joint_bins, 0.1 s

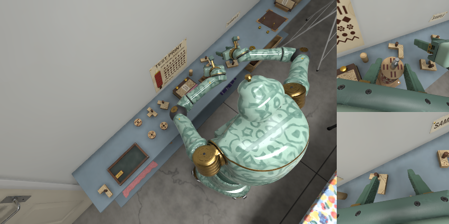R joints 69 65 -73 117 45 -73 -88, 589 -331 129, 79 -10 -61, -12 -99 0, 67. L joints 75 -5 -77 92 50 -95 -91, 527 -171 162, 67 -37 -64, -48 -88 0, 50. Torso joints 280. Base. Camera 29 382 1182, 36 -15 -92, -57 -82 -9

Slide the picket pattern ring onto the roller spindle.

128 128 128 128 128 128 128 155 128 128 128 128 128 128 128 156 128 128 128 128
